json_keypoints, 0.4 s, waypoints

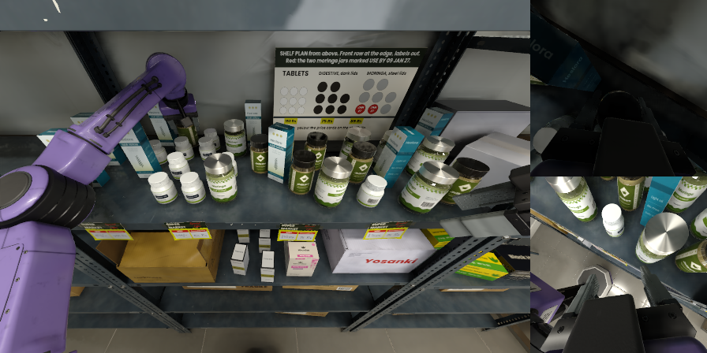R 328 -337 1305, 41 34 -85, 64 -77 0, 76. L 711 272 1289, 47 18 -87, 35 -94 0, 59. Base. Head 0 40. Camera 135 0 1551, 77 0 -64, 0 -100 0
{"right": {"points": [279.1, -377.7, 1407.1, 297.3, -300.4, 1305.1, 359.1, -374.2, 1305.6]}, "left": {"points": [655.1, 250.1, 1393.4, 725.1, 234.4, 1289.4, 697.2, 308.6, 1289.6]}, "base": [0.0, 0.0, 0.000], "head": [0.000, 0.698]}

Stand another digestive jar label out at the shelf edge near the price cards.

{"right": {"points": [252.6, -428.7, 1402.3, 277.2, -352.7, 1300.6, 332.4, -431.6, 1300.6]}, "left": {"points": [654.6, 249.5, 1407.3, 723.6, 236.6, 1303.4, 697.8, 305.2, 1303.5]}, "base": [0.1, 0.0, 0.000]}
